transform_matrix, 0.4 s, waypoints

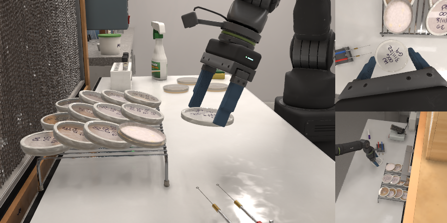R 424 488 118, 39 10 -92, 28 -96 2, 92. Camera 537 1129 304, -6 -96 -28, -100 7 -1
matrix: 0.877 0.279 0.391 0.424 0.263 -0.960 0.095 0.488 0.402 0.019 -0.915 0.118; gripper: 0.092

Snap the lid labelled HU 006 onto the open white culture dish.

matrix: 0.830 0.276 0.485 0.535 0.260 -0.960 0.100 0.469 0.494 0.043 -0.869 0.144; gripper: 0.078
